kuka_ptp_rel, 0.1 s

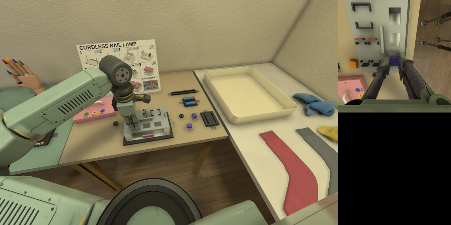R joints -66 97 75 127 75 97 36, 594 12 102, 0 -1 -100, -99 14 0, 19. Torso joints 619. Base. Camera 230 -25 546, 63 -21 -75, -31 -95 0

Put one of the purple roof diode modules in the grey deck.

PTP_REL {A1 0.19, A2 0.10, A3 0.33, A4 0.24, A5 0.49, A6 -0.01, A7 0.23}
GRIP(0.0)
